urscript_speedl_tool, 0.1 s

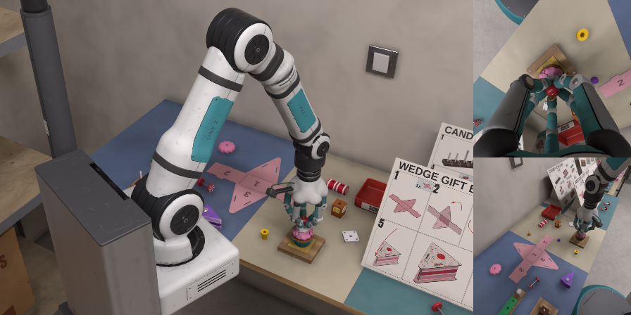R 184 1090 1177, 0 100 0, 58 0 81, 20, tips 0 -17 147, 17 -5 146, 11 15 146, -11 15 147, -16 -5 146. Base. Camera 1190, 0 60 80, 100 -1 0

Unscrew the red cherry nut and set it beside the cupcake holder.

speedl(in_tool([0.000, 0.000, 0.000, 0.00, 0.00, -1.92]), a=5)
rq_move(247)
set_thumb([0.000, 0.000, 0.000])
set_index([0.000, 0.000, 0.000])
set_middle([0.000, 0.000, 0.000])
set_ring([0.000, 0.000, 0.000])
set_little([0.000, 0.000, 0.000])
set_base([0.000, 0.000, 0.00])
